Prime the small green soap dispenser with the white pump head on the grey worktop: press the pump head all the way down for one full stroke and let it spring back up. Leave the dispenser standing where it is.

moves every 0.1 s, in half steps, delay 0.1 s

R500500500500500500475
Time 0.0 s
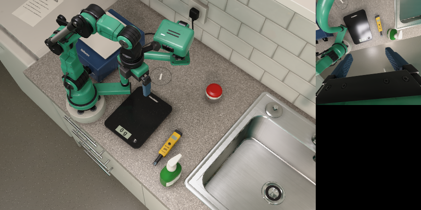C561 R483684370501600500570499428076

R505510493495498495500
R512528481487496486460
R518546470481496479460
R523560462479494478460
R526568458479494478464
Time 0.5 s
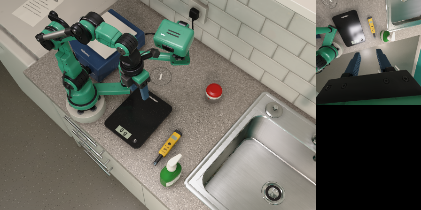C561 R486692365513599490571484431026

R529572453477494476500
R529570453477494476500
R531570455479494476500
R532568458479494476500
R529558463477494476500
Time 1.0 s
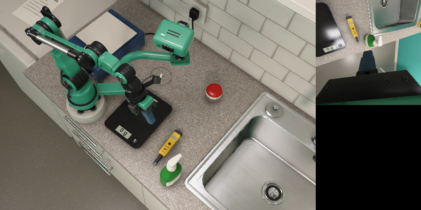C561 R494711352535589472568455441000

R524546470479494478500
R520532479482496481500
R514516489489498488500
hold
hold
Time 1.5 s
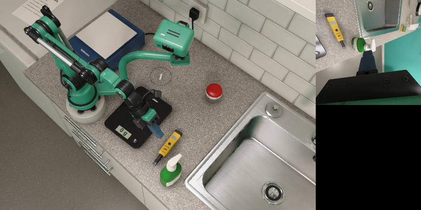C561 R500721347550577461561436452000

R501502496
R513506477
R525510456
R535518442
R536526437
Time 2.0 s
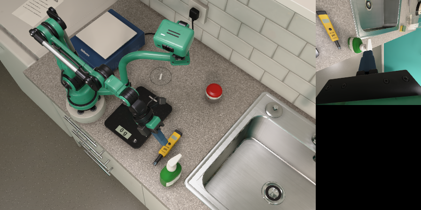C561 R504722340550577461561437452000

R532534446
R523540462
R510536481
R503530495
R500524500
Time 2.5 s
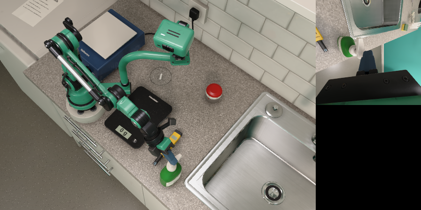C561 R510732330550577461561437452000

R500524500
R500524500
R500524500
R500520500
hold
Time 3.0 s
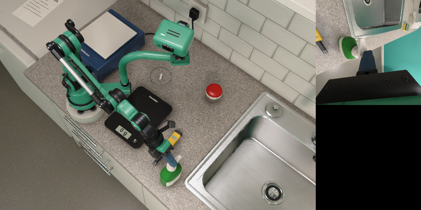C561 R510736330551577461560436452000

hold
hold
hold
hold
hold
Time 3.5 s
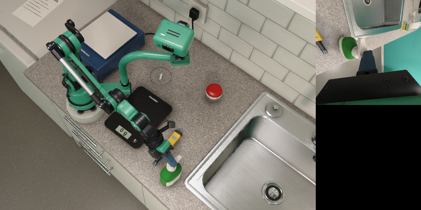C561 R510736330551576460560435453000

hold
hold
hold
hold
hold
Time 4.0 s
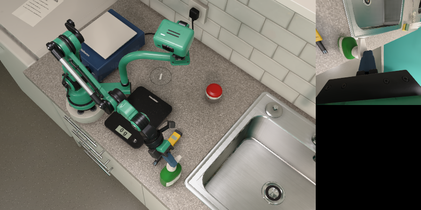C561 R510736330551576460560435453000

hold
hold
R500514500
R500516500
hold
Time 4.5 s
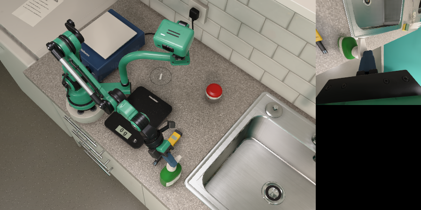C561 R510736330551576460560435453000

hold
hold
hold
R500502500
R500488500
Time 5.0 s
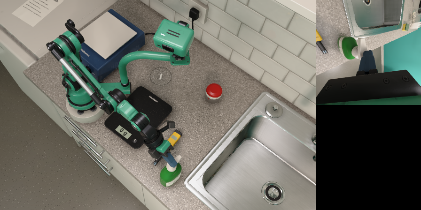C561 R510736330551576460560435453000

R500478500
R498468502500498502540
R489454508500500502540
R477444517500500500540
R463444530500500500540
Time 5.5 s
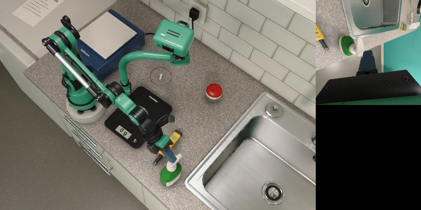C561 R508726331550577461561436452000

R455448538500500500540
R454458536500500500540
R461468531500500500535
R479484517
R493496506
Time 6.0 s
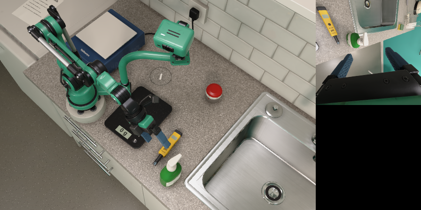C561 R497715340550577461561436452076

hold
hold
hold
hold
hold
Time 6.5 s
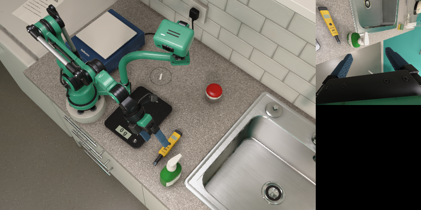C561 R497715340550577461561436452076

hold
hold
hold
hold
hold
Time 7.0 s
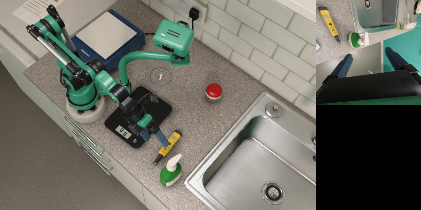C561 R497715340550577461561436452076

hold
hold
hold
hold
hold
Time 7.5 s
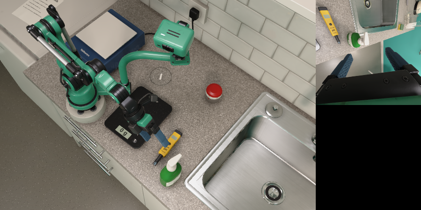C561 R497715340550577461561436452076

done
